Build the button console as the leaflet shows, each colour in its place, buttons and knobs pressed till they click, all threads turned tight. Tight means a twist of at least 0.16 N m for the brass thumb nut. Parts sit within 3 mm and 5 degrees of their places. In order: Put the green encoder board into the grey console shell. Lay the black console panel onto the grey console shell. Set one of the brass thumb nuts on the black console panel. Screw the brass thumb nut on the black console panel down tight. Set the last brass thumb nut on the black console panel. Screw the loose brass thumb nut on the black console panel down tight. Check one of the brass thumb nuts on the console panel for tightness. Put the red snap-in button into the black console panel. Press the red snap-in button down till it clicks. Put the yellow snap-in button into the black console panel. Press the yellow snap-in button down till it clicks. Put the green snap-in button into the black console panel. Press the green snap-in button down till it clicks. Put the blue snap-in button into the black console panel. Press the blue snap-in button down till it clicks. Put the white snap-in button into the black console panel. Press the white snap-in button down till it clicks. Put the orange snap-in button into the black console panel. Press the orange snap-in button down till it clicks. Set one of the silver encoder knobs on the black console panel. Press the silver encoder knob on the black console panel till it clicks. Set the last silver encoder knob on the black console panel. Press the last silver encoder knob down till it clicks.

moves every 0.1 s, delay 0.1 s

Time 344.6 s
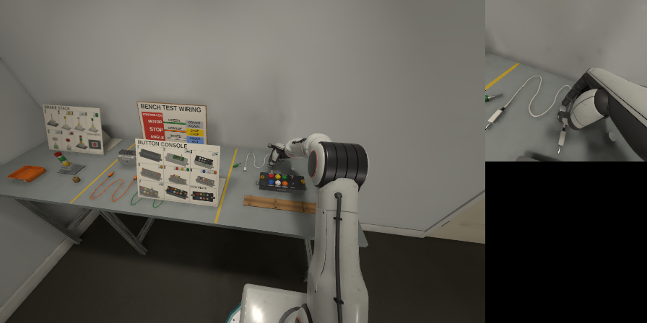C542 R538674445466593510519496598006t521546677i522585679m509562605r486557594l469556584e548563316 E508541

R501498498500500501500t501509497i501491497m500499495r500500496l501501496
R505491491502503502500t501510497r500500496
R510483483504508502500t501511497i501491497m500500495r500500496l501501496
R515479475504513502500m500500495r500500496l501501497
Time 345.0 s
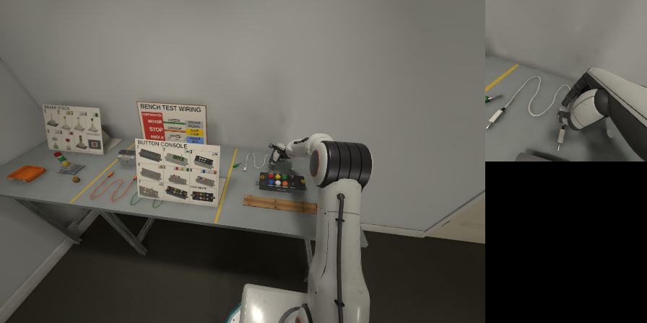C542 R539672442465593513523495597005t521547676i522584678m509561601r486557590l470556581e549561315 E508541

R518481469503517502500t501509498r500501496l501501497
R519483465501519502500m500500496r500501496l500501497
R519485464500519501500m500500496r500501496l500501497
R519489465500518499500
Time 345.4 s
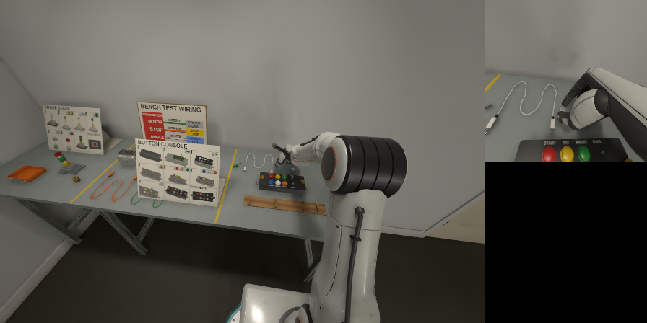C542 R547663431467591526548492588005t521546676i522583678m509562596r486558585l470558577e547549301 E508541

R520492463500519499500t501510497m500500496r500501496l500501497
R520492463499519499500
R519493464498518499500m500501497r500501497l500501498
R517496469497516500500m500501498r499502498
